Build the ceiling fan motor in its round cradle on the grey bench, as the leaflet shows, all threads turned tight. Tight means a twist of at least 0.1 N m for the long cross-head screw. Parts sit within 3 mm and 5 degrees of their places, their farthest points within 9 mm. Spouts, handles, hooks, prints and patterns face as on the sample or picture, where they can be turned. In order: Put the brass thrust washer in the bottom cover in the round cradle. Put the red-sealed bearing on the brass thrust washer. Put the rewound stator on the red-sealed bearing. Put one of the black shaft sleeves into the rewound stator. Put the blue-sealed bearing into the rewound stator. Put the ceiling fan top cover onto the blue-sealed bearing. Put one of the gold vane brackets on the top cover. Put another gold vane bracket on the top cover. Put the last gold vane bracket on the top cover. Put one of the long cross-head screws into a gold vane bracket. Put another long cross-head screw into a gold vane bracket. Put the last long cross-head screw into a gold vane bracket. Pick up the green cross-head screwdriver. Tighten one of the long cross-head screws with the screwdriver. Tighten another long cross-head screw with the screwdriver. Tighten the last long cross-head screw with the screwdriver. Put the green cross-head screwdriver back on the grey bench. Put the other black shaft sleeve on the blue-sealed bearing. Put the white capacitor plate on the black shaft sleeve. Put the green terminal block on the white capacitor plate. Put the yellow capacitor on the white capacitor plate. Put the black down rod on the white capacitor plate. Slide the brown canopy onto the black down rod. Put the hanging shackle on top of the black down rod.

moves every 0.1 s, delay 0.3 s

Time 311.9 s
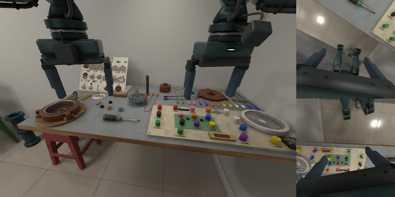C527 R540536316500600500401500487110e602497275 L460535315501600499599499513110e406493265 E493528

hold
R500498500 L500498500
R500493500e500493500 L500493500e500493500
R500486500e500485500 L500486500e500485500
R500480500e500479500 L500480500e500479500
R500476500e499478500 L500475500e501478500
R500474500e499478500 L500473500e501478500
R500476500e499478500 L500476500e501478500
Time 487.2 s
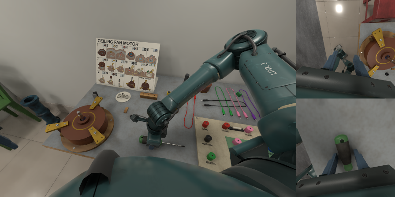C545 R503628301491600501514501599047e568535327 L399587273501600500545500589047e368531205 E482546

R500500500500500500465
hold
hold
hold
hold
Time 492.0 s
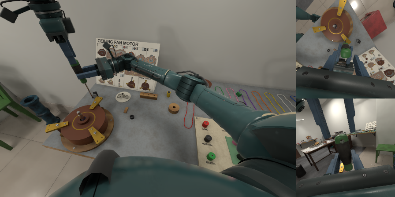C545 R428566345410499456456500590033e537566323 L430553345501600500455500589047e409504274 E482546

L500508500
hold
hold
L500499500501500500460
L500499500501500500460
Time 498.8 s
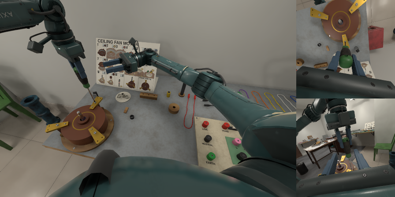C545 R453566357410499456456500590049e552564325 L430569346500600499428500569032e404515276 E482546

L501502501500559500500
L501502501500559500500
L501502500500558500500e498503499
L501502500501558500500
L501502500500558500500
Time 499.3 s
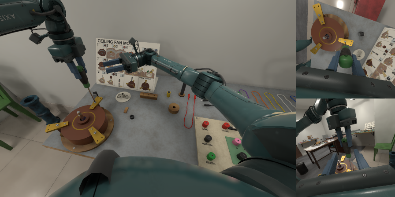C545 R453566357410499456456500590049e552564325 L431569346500600499525501597032e403518277 E482546

L501501500500558500500
L501501500500555500500
L501501500501536500500
hold
hold
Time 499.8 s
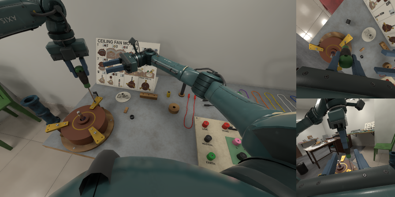C545 R453566357410499456456500590049e552564325 L431569346500600499596500526032e403520277 E482546

L500501501500500499500
hold
hold
L501499501501475500500
L500497501501450500500e501494499
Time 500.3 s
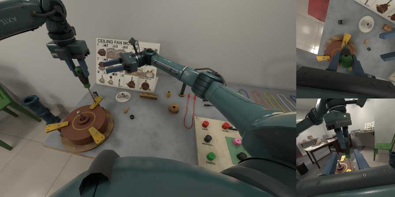C545 R453566357410499456456500590049e552564325 L431569346500600499600500495032e403521278 E482546

L500497501501439500500
L499498501501438499500
L499500501500438499500e502493499
L498500501500438499500
L499499500500438500500
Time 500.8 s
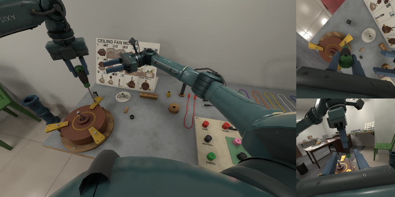C545 R453566357410499456456500590049e552564325 L431568346500600500587500549032e403519277 E482546

L500500499500439500500
L499500499500438500500
L499500500500438500500
L499500499500438500500e502491497
L499500499500438500500
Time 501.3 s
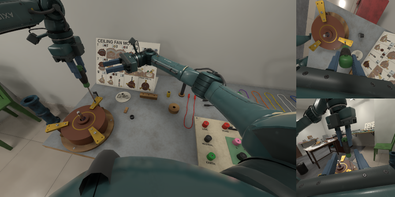C545 R453566357410499456456500590049e552564325 L430569346500600500494500600032e404517277 E482546

L500499499500438500500
L500500499500438500500
L500500499500438500500
L500499498500439500500
L500499499500438500500e504489497
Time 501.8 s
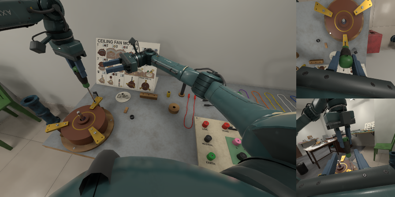C545 R453566357410499456456500590049e552564325 L430568346500600499408500538032e405513276 E482546

L501500499501438500500
L502500499500438500500
L502500499500438500500
L501500500500438500500
L501501500500438500500
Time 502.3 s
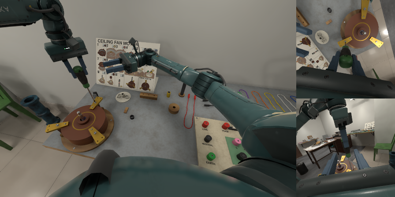C545 R453566357410499456456500590049e552565325 L430569345500600500426500433032e406509275 E482546

L501502501500439500500e509491499
L501502501500446500500
L500502500500488500500
L499503500500533500500
L499503500500557500500
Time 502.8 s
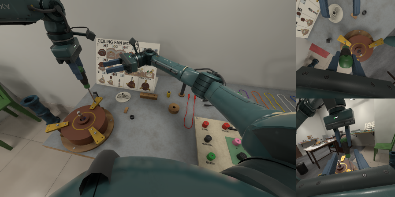C545 R453566357410499456456500590049e552565325 L431569345500600499528499404032e409505274 E482546

L498503500500562500500
L498503500500563500500
L498503500500563500500
L499503501500564500500e495508501
L499503501500563500500
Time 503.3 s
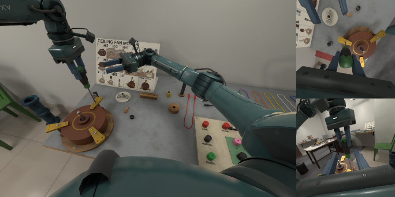C545 R453566357410499456456500590049e552564325 L431569345500600499483499401032e408507275 E482546

L499503501500563500500
L499503501500563500500
L499503502500563500500
L499503502500563500500
L499503502500563500500e498507502
